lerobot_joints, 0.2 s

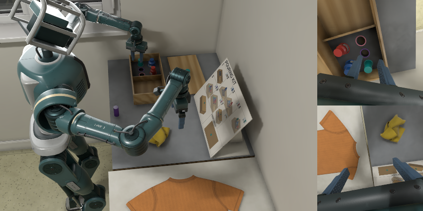R joints 96 41 -81 90 -86 102 -131, 501 -209 319, 0 0 -100, 0 100 0, 110. L joints 68 72 -83 92 82 -75 77, 437 438 109, 1 1 -100, -84 55 0, 39. Torso joints 460. Base. Camera 206 -1177 1421, 15 68 -72, 98 -20 1
{"right_j1.pos": 95.7, "right_j2.pos": 41.2, "right_j3.pos": -81.5, "right_j4.pos": 89.8, "right_j5.pos": -85.7, "right_j6.pos": 102.2, "right_j7.pos": -130.6, "right_grip.pos": 100, "left_j1.pos": 67.9, "left_j2.pos": 72.2, "left_j3.pos": -83.5, "left_j4.pos": 91.7, "left_j5.pos": 82.2, "left_j6.pos": -75.4, "left_j7.pos": 77.0, "left_grip.pos": 35, "t1.pos": 459.8, "forward.pos": 0.0, "left.pos": 0.0, "turn_left.pos": 0.0}

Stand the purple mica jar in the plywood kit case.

{"right_j1.pos": 95.6, "right_j2.pos": 41.2, "right_j3.pos": -81.5, "right_j4.pos": 89.8, "right_j5.pos": -85.7, "right_j6.pos": 102.1, "right_j7.pos": -130.6, "right_grip.pos": 100, "left_j1.pos": 67.1, "left_j2.pos": 73.2, "left_j3.pos": -84.3, "left_j4.pos": 102.4, "left_j5.pos": 79.6, "left_j6.pos": -75.5, "left_j7.pos": 87.1, "left_grip.pos": 35, "t1.pos": 460.5, "forward.pos": 0.0, "left.pos": 0.0, "turn_left.pos": 0.0}
